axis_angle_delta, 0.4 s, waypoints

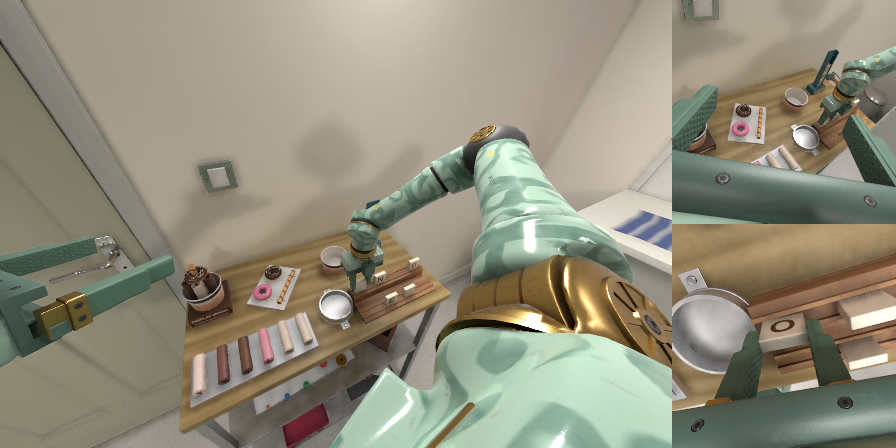R 354 -428 75, -1 -1 -100, -40 -92 1, 38. L 396 -23 440, 43 -84 -34, -89 -46 3, 110. Base. Camera 103 -63 615, 56 -58 -59, -72 -69 0

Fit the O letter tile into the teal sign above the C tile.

right position: 1.0 -1.7 5.4; rotation: 0.00 -0.02 -1.00 9.5; gripper: 2.9
left position: 0.0 0.0 0.0
base: 0.0 0.0 0.0
